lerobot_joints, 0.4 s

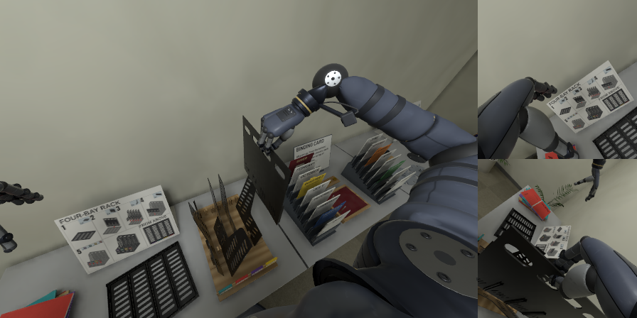R joints 76 81 -56 116 124 -75 -56, 414 -277 1348, 20 8 -98, 2 100 9, 0, tips 15 41 123, 23 53 125, 6 52 125, -10 42 56, -22 42 51. L joints 49 65 -22 127 65 -98 43, 468 309 1329, 0 0 -100, -100 0 0, 96, tips 15 12 123, 21 -106 124, 4 -106 125, -12 -107 122, -28 -104 102. Torso joints 937. Base. Head -26 43. Camera 124 -37 1654, 66 -32 -68, -43 -90 0
{"right_j1.pos": 75.6, "right_j2.pos": 81.4, "right_j3.pos": -56.1, "right_j4.pos": 116.1, "right_j5.pos": 124.1, "right_j6.pos": -74.6, "right_j7.pos": -56.0, "right_grip.pos": 0, "right_thumb_x.pos": 15.0, "right_thumb_y.pos": 41.1, "right_thumb_z.pos": 123.3, "right_index_x.pos": 22.6, "right_index_y.pos": 52.6, "right_index_z.pos": 124.7, "right_middle_x.pos": 5.8, "right_middle_y.pos": 52.1, "right_middle_z.pos": 125.3, "right_ring_x.pos": -10.1, "right_ring_y.pos": 42.2, "right_ring_z.pos": 56.1, "right_little_x.pos": -22.0, "right_little_y.pos": 42.0, "right_little_z.pos": 51.0, "left_j1.pos": 48.6, "left_j2.pos": 64.7, "left_j3.pos": -22.1, "left_j4.pos": 126.8, "left_j5.pos": 64.7, "left_j6.pos": -97.6, "left_j7.pos": 42.6, "left_grip.pos": 100, "left_thumb_x.pos": 15.1, "left_thumb_y.pos": 12.0, "left_thumb_z.pos": 123.1, "left_index_x.pos": 21.1, "left_index_y.pos": -105.7, "left_index_z.pos": 124.2, "left_middle_x.pos": 4.0, "left_middle_y.pos": -106.2, "left_middle_z.pos": 125.3, "left_ring_x.pos": -12.5, "left_ring_y.pos": -106.9, "left_ring_z.pos": 121.5, "left_little_x.pos": -28.1, "left_little_y.pos": -104.4, "left_little_z.pos": 102.2, "t1.pos": 936.8, "forward.pos": 0.0, "left.pos": 0.0, "turn_left.pos": 0.0, "pan.pos": -25.7, "tilt.pos": 43.1}

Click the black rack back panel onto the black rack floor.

{"right_j1.pos": 84.3, "right_j2.pos": 73.1, "right_j3.pos": -58.7, "right_j4.pos": 121.9, "right_j5.pos": 109.8, "right_j6.pos": -70.7, "right_j7.pos": -25.0, "right_grip.pos": 0, "right_thumb_x.pos": 21.3, "right_thumb_y.pos": 80.9, "right_thumb_z.pos": 98.4, "right_index_x.pos": 18.6, "right_index_y.pos": 32.6, "right_index_z.pos": 114.7, "right_middle_x.pos": 4.4, "right_middle_y.pos": 30.4, "right_middle_z.pos": 111.0, "right_ring_x.pos": -10.1, "right_ring_y.pos": 42.8, "right_ring_z.pos": 56.0, "right_little_x.pos": -21.6, "right_little_y.pos": 42.0, "right_little_z.pos": 50.9, "left_j1.pos": 48.2, "left_j2.pos": 64.9, "left_j3.pos": -22.0, "left_j4.pos": 127.0, "left_j5.pos": 64.6, "left_j6.pos": -97.3, "left_j7.pos": 42.6, "left_grip.pos": 100, "left_thumb_x.pos": 15.1, "left_thumb_y.pos": 12.0, "left_thumb_z.pos": 123.1, "left_index_x.pos": 21.1, "left_index_y.pos": -105.7, "left_index_z.pos": 124.2, "left_middle_x.pos": 4.0, "left_middle_y.pos": -106.2, "left_middle_z.pos": 125.3, "left_ring_x.pos": -12.5, "left_ring_y.pos": -106.9, "left_ring_z.pos": 121.5, "left_little_x.pos": -28.1, "left_little_y.pos": -104.4, "left_little_z.pos": 102.2, "t1.pos": 938.4, "forward.pos": 0.0, "left.pos": 0.0, "turn_left.pos": 0.0, "pan.pos": -25.7, "tilt.pos": 43.1}
